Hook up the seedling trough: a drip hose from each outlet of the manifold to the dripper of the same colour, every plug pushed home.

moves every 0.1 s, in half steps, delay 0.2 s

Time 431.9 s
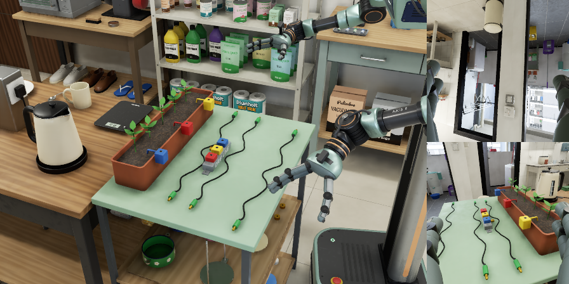C534 R543692690437507422422499563126t500425646i512574647m488574647e648655709 L545694470437550441569501427126t500575645i512426647m488426647e643621478

R502498501 L502498501
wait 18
B500503498
B500512494
B501524488
B502535482
B502545477
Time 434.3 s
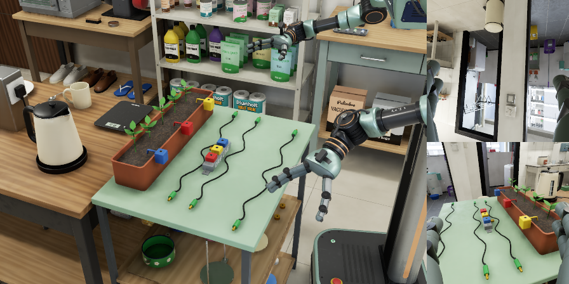C534 R544693689436507423423499564126t500425646i512574647m488574647e649655705 L543693469435549442567501426126t500575645i512426647m488426647e641621474

B503554472
B503561469
B504566466
B504567465
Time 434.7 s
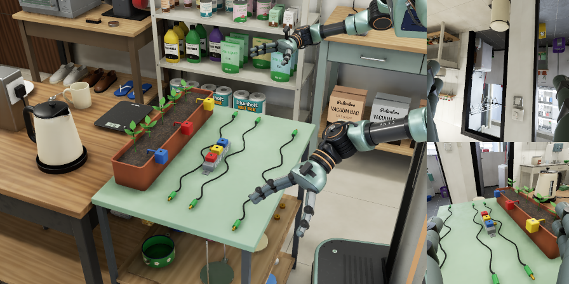C534 R546692677431507428427499569126t500425646i512574647m488574647e651655691 L530694458432550446563501422126t500575645i512426647m488426647e631621460

R501498498 B504566465
B504566465
B504562468
B503555471
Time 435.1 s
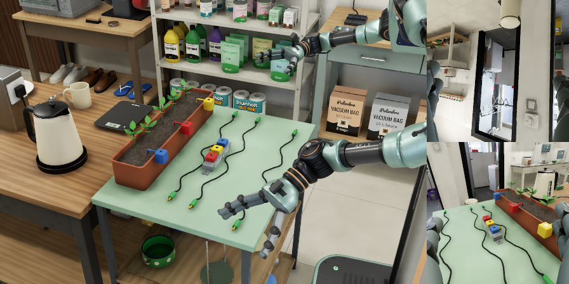C534 R549692658423507436436499577126t500425646i512574647m488574647e655655656 L507694442426550455553501415126t500575645i512426647m488426647e605621430

B502547476
B502537481
B501527486
B500513493
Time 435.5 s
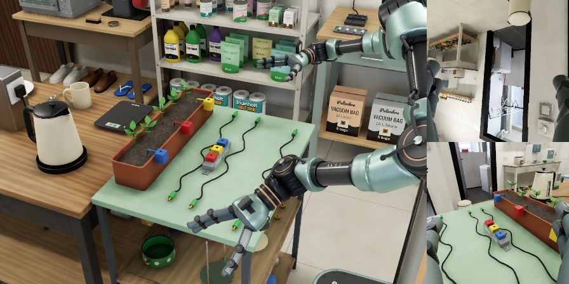C534 R548692645419508441441499581126t500425646i512574647m488574647e655655640 L493694433423550460547502412126t500575645i512426647m488426647e591621417

hold
hold
hold
hold
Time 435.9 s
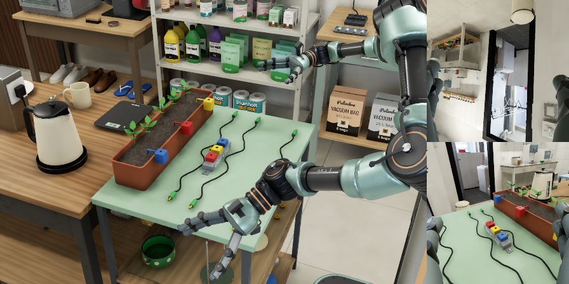C534 R548692643418507443443499582126t500425646i512574647m488574647e654655633 L489694431423550461546501411126t500575645i512426647m488426647e585621412

hold
hold
hold
hold
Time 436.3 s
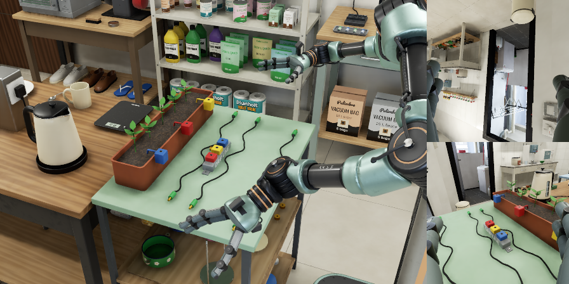C534 R549692643418507443443499582126t500425646i512574647m488574647e654655633 L489694432423550461546501411126t500575645i512426647m488426647e585621412

hold
R496504500505496498500t500504500i500496500m500496500 L496490518505496504500t500496500i500504500m500504500
R484510497512494492500t500512500i500488500m500488500 L485486535510490507500t500488500i500512500m500512500
R469516497521490487500 L474486559519482511500t500488500i500512500m500512500
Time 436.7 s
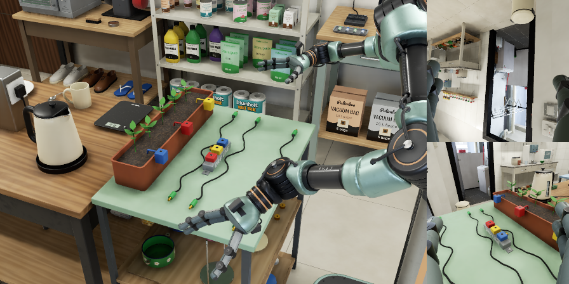C534 R548693643419509442442498581126t500426646i512573647m488573647e653655633 L489693433422550461546503411126t500574646i512427647m488427647e586622412

R457522499530488482500t500510499i500490499m500490499 L468488580526476511500t500490500i500511500m500511500
R447530506537486479500t500507499i500490499m500490499 L464494602534472508500t500493500i500511500m500511500
R444534513541488476500t500506500i500489500m500489500 L465500616538474503500t500494500i500511500m500511500
R444532519542490473500t500506500i500488500m500488500 L466508623538478499500t500495500i500511500m500511500
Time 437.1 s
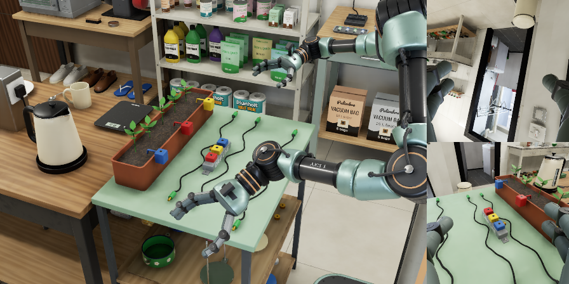C534 R541697642425526440436491576104t500439646i512560647m488560647e647656633 L483691445425551458557518420104t500561646i512440647m488440647e590638423

R446530524545492472500t500506500i500487497m500487497 L470514624537482494500t500494499i500511498m500511498
R450526529545492472500t500508500i500488493m500488493 L473516621535486489500t500493500i500511494m500511494
R452522531545494472500t500508500i500487487m500487487 L473516621534488487500t500492500i500512489m500512489
R457516534545494472500t500509499i500488487m500488487 L474516620530492487500t500491499i500513486m500513486
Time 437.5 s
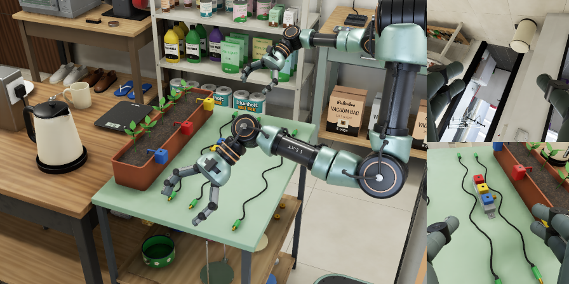C534 R529705647437557447428481567081t500446645i512544645m488544645e633656633 L476694472433563462570536438083t500554646i512455646m488455646e586660452

R460510537545494472500t500509495i500489491m500489491 L474514624529494484500t500491495i500511489m500511489
R465504539545496472500t500509491i500490496m500490496 L477512623527496483500t500491491i500510494m500510494
R470498539543496471500t500510488i500492499m500492499 L478508621525498483500t500491488i500508498m500508498
R475490537544496469500t500511489 L479506619522498479500t500488488
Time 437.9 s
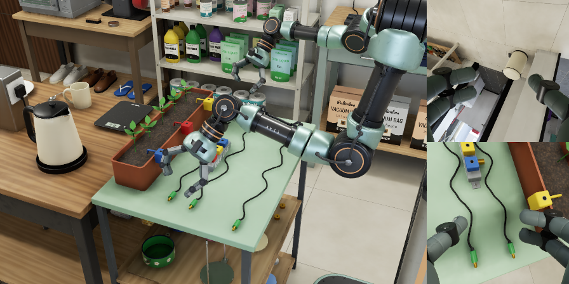C534 R520709655452581467421477557055t500457643i512529631m488529631e616653632 L470698498443577473577540451056t500543643i512470631m488470631e577665479

R478482536543496466500t500510493 L477504623520500478500t500490492
R486478533540496467500t500508496 L480502622517500477500t500492496
R488470532540496467500t500506499 L482500623514498473500t500494499
R493468525537496470500t500502501 L486494612508498471500t500495500
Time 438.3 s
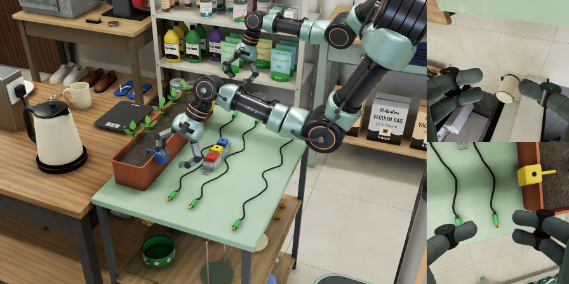C534 R514707665475597496414480546034t500472630i512523631m488523631e598646627 L464700527457589486584534458035t500529629i512477630m488477630e562658503

R498468521528496475500t500503500 L491494592504498471500
R501472513521496481500 L497492566500498476500
R502476510517498486500 L504492545498498480500
R503484503510500491500 L507494523497498486500
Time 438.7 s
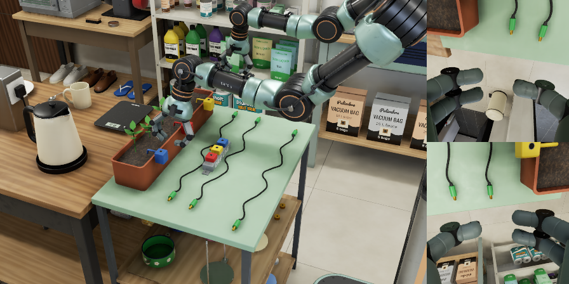C534 R513702670492599515410486541031t500475630i512522631m488522631e590641624 L462700546474596488590519461030t500524629i512477630m488477630e550647514

R504490502505500493500 L505494509499498493500
hold
L503498499501500498500
hold
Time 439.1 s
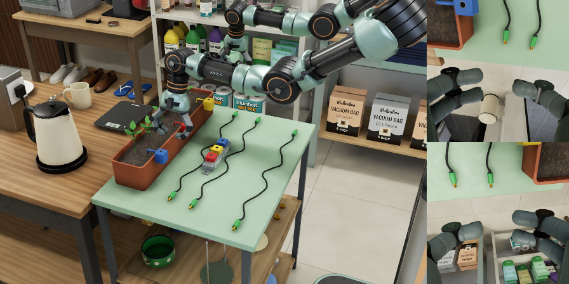C534 R513699671498598521409490539029t500476629i512522631m488522631e587638623 L462699551483597486592511462030t500524629i512477630m488477630e542638519

hold
L503498497
hold
R506494496
hold
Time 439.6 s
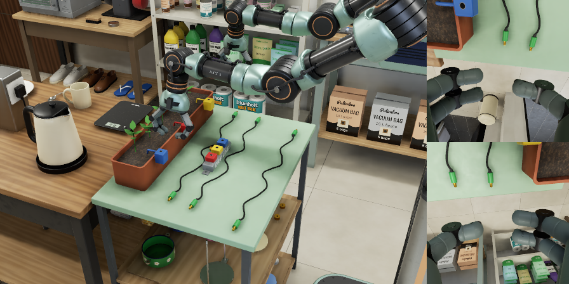C534 R513699671498598521409490539029t500476629i512522631m488522631e586637623 L462699551483598486592510461030t500524629i512477630m488477630e542637519

R506496496
hold
hold
hold
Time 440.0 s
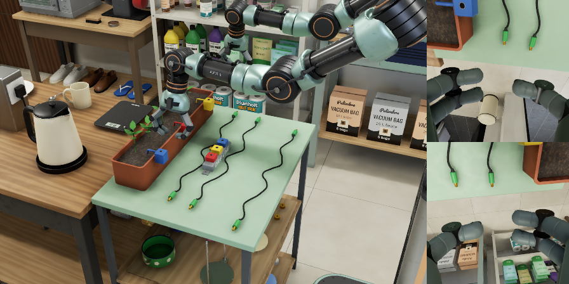C534 R514699671498598521409490539029t500476629i512522631m488522631e587638623 L462699551483598486592510461030t500524629i512477630m488477630e542637519

R503498499
R503504499e496504500 L503506497e496504500
R503516499e496516500 L503518497e496516500
R503530497e496528500 L503530497e496528500
R501540498e496534500 L501538498e495534502
R501550498e496540500 L501550498e495538502
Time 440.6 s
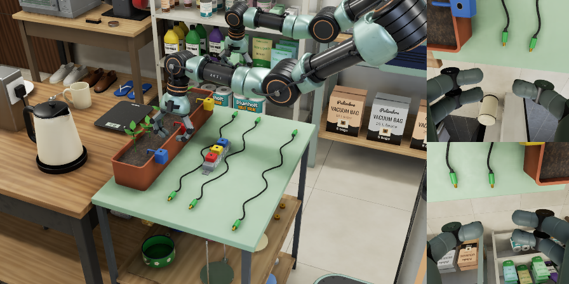C534 R514702671498598521409490539029t500476629i512522631m488522631e587640623 L463702551483598486592510461030t500524629i512477630m488477630e542639519

R501554498e496540500 L503556499e495540502
R503550497e496540500 L503550497e496538500
R503544497e496540500 L503544497e496538500
R503540497e496540500 L503540497e496540500
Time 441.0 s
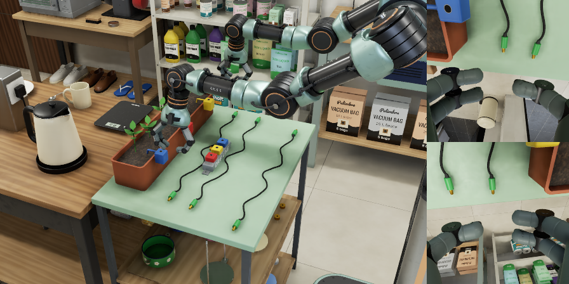C534 R514713671498598521409490539029t500476629i512522631m488522631e587649623 L462713551483598486592510462030t500524629i512477630m488477630e542648519

R503540497e496540500 L503542499e497540503
R503542497e496540500 L503542499e497540503
R503542499e496538500 L503540499e495538502
R503544499e496538500 L503542497e496538500
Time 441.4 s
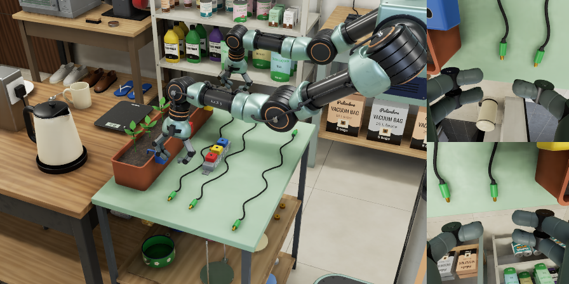C534 R514722671498598521409490539029t500476629i512522631m488522631e587659623 L462723551483598486592510461030t500524629i512477630m488477630e542658519

R503542499e496538500 L503544497e496540500
R503540499e496538500 L502542496e496538500
R503540499e496540500 L501540498e495538502
R503542497e496540500 L503542499e495540502
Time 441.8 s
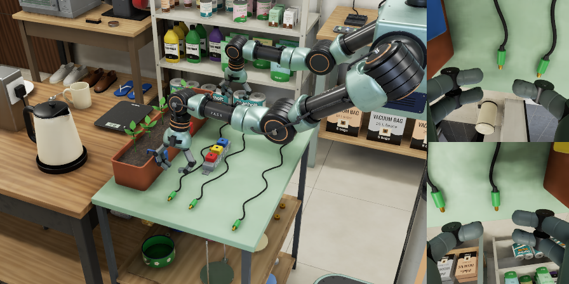C534 R514732671498598521409490539029t500476629i512522631m488522631e587668623 L462732551483598486592510461030t500524629i512477630m488477630e542667519

R503542497e496540500 L503544499e497540501
R503538499e496540500 L503540497e497540501
R503528499e496540500 L503528497e497540501
R503516499e496526500 L503516497e497526501
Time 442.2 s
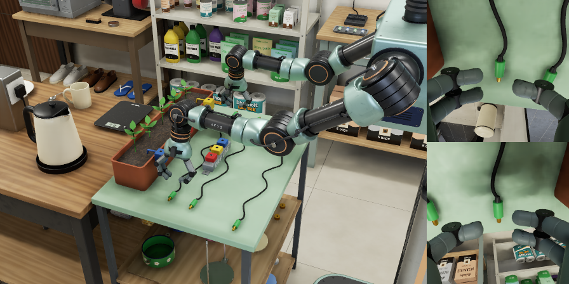C534 R514741671498598521409490539029t500476629i512522631m488522631e587678623 L462741551483598486592510461030t500524629i512477630m488477630e542677519

L503504499
hold
hold
hold
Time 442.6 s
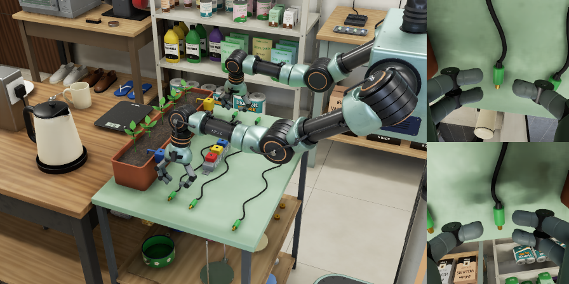C534 R514744671498598521409490539029t500476629i512522631m488522631e587685623 L462744551483598486592510461030t500524629i512477630m488477630e542684519

hold
R499514502502498501500 L500514496
R497530503 L497530492
R498536506 L496538489499498502500
R499534506 L496536489
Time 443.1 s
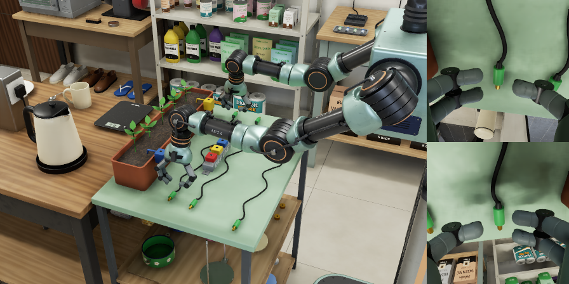C534 R514746671498598521408489539029t500476629i512522631m488522631e587684623 L462746551483598486592510461030t500524629i512477630m488477630e541683519

R501530507503500499500 L497530492
R502524505t500504500i500496500m500496500 L498522495t500497500i500504500m500504500
R503514503i500495500m500495500 L500514496i500505500m500505500
R504508500t500504500i500495500m500495500 L502508496t500497500i500505500m500505500
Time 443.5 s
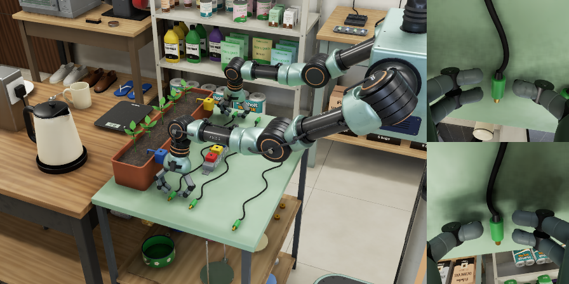C534 R513753673498598522408490538029t500476629i512522631m488522631e584680624 L461753549483597486592511462030t500524629i512477630m488477630e539681519

Ri500495500m500495500 L502508496t500498501i500505500m500505500
Rt500502501i500495500m500495500 Lt500498501i500505500m500505500
Rt500502501i500495500m500495500 Li500505500m500505500
Rt500503501i500495500m500495500 Lt500498501i500504500m500505500
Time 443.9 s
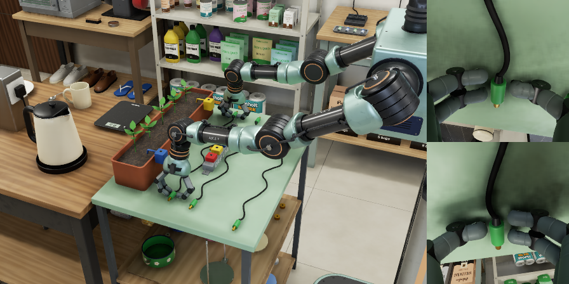C534 R513755674498597523408489538020t500481628i512517630m488517631e582678625 L461755549483597486592511462021t500520628i512482630m488482630e538679519

Rt500503501i500496501m500495500 Lt500497502i500504501m500505500
Rt500498501i500496501m500499500 Lt500497502i500504501m500505500
Ri500496501 Lt500502501i500504501m500499500
Ri500495500m500501499 Li500504501
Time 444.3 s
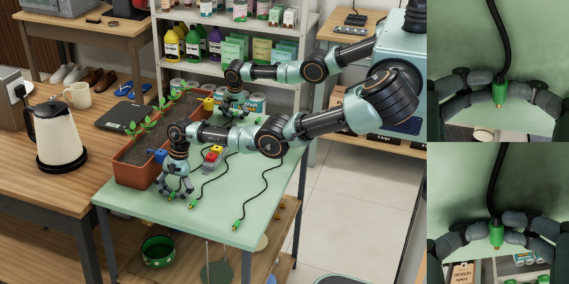C534 R513755674498597523408489538012t500483629i512512630m488512631e582678625 L460755549483597486592511462013t500518628i512487630m488488631e538679519

Rt500509496i500495497m500492496 Lt500496499i500502499m500504498
Rt500518491i500490494m500486492 Lt500487494i500508496m500512494
R506502496t500523485i500485490m500481488 L508504497t500479488i500513492m500518490
R502484496499500502500t500521486i500484490 L506488501503500499500t500479486i500517490m500519488
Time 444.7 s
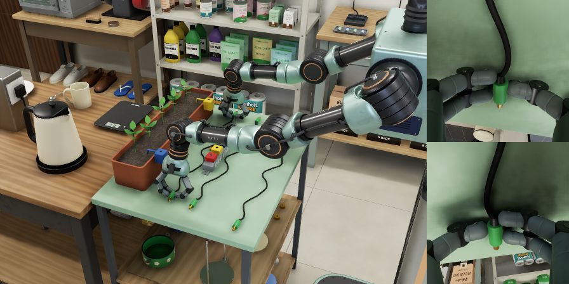C534 R512755674498597523408489538011t500482628i512508630m488511630e582678625 L460755549482597486592511462012t500518628i512491630m488488631e537679519

R496462494498502506500t500521486m500481489 L507468503507500499500t500479486m500519488
R492440492489506515500t500520487 L512450507517500496500t500480487i500516490m500519489
R491430490478510521500t500517489i500486492m500483491 L521446511527498492500t500483489i500514492m500517491
R486426487470512528500t500517490 L531448520538498488500t500483490
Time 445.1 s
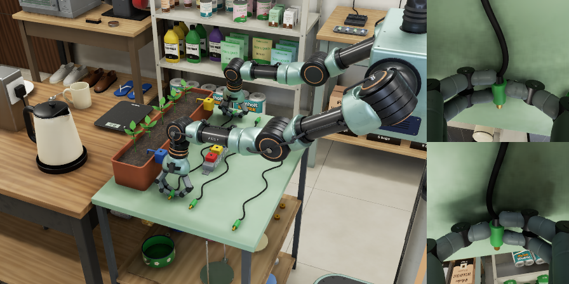C534 R512752673496598522409488539007t500486628i512509630m488511630e584680624 L460753550483598488592511463007t500515628i512491630m488489630e539682518

R479424484467512531500t500519487i500484490m500481489 L535450526543498486500t500481487i500516490m500518489
R475430483465514535500t500517489i500485491m500483490 L538452534546500485500t500479486i500518489m500520488
R474438484466514533500t500519487i500484490m500481489 L539458536546498485500t500478484i500518488m500521487
R476444485465514535500t500521485i500482488m500480487 L541464542546498485500
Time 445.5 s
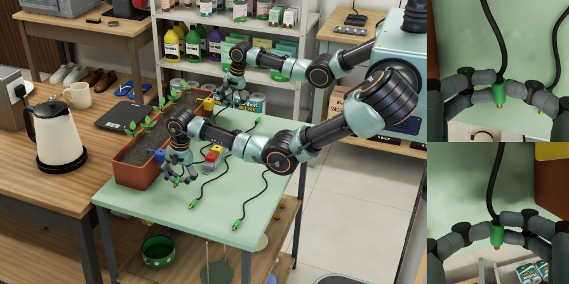C534 R507735670476597501416479551007t500486629i512509630m488511631e591684630 L467741556491598517594514468007t500514629i512491630m488489631e544690511

R474448484463514534500 L542468544546498485500i500519488
R476458485463514534500 L542472549546498485500t500479485i500518488
R476462485465514535500t500519488i500484491m500482490 L541476551548500486500
R476468485465516535500t500518489i500485491m500483490 L541480555548500486500t500477484i500519488
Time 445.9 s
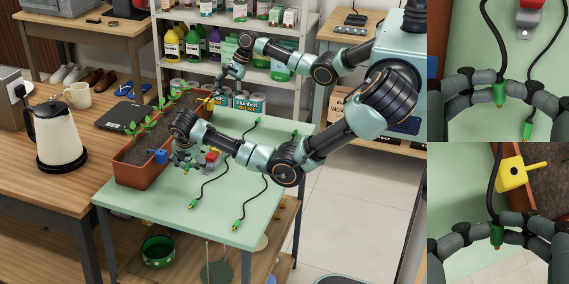C534 R501724667453586481428475565007t500486629i512508630m488511631e596684636 L475733566500588548595514473007t500514629i512491631m488490631e548695505

R475470483465514535500 L543484558546498485500
R477478483463514534500 L543488562546498485500t500480486i500517489m500519488
R479482484463514534500t500517489i500486491m500483490 L544494565548500486500t500483489i500514491m500517491
R480488485465514535500 L542498568548500486500
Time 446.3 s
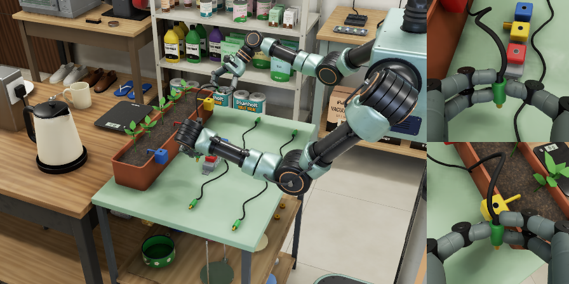C534 R495718664434568469440477577007t500486629i512508631m488511631e600686638 L482730577507570571597513478007t500514629i512491631m488490631e551698503

R482490486466514533500 L541504570546498485500
R483494488469512530500t500518488i500485490 L537508564541498487500
R487496490474510526500t500517489i500486491 L531510555533500488500
R491500490480508522500 L523510543526500491500
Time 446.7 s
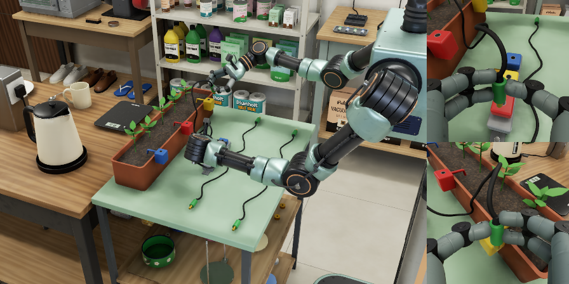C534 R490715661415538463455487588007t500486629i512508631m488511631e605690636 L492729594513539591598508483007t500515629i512491631m488490632e557701506

R493500491485506515500 L516510529519500495500
R496498494492504509500 L513508516512500497500
R500496496496502505500 L508504508507500499500
hold
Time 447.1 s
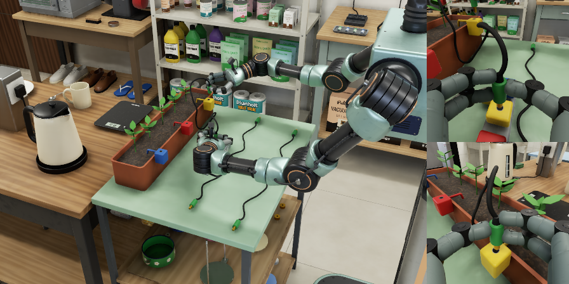C534 R488715660410522463461493592007t500486629i512508631m488511631e605691635 L496731602514523596599506484007t500515629i512491631m488490632e557700509

hold
hold
hold
hold
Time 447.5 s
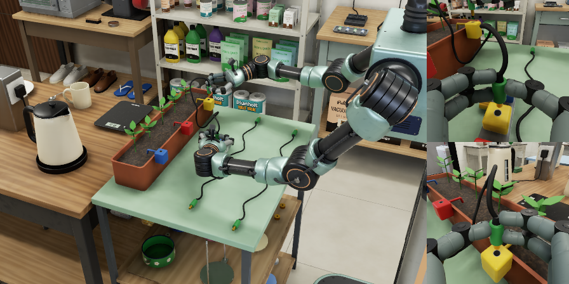C534 R487715659409520463462494592007t500486629i512508631m488511631e605691635 L497732603514520597599506484007t500515629i512491631m488490632e556699510

L504496495
L504494495
hold
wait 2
R499506497497502503500 L498506499504500502500
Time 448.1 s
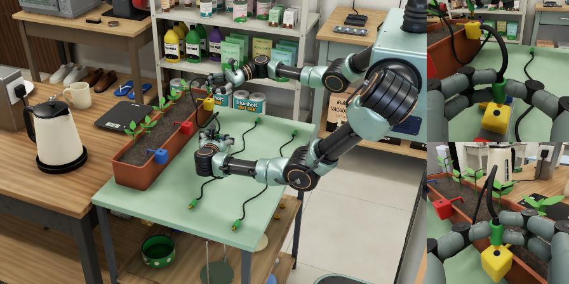C534 R487715659409520463462494592007t500486629i512508631m488511631e605691635 L497731603514520597599506484007t500515629i512491631m488490632e557700510

R497512497496502505500 L494514498505500504500
R499512497 L496514498
R501508498 L499510497
R502506496 L503506497
